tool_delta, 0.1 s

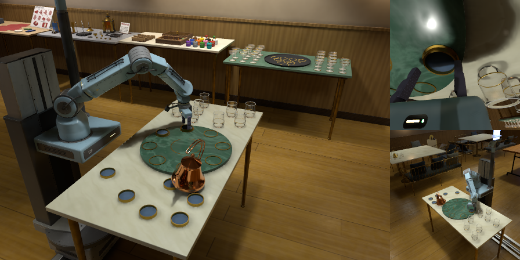R -58 774 1556, 0 100 1, -37 0 93, 72. Base. Camera 827, 0 47 88, 100 0 0

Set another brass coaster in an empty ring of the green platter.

R531468489500500500500 B500500500
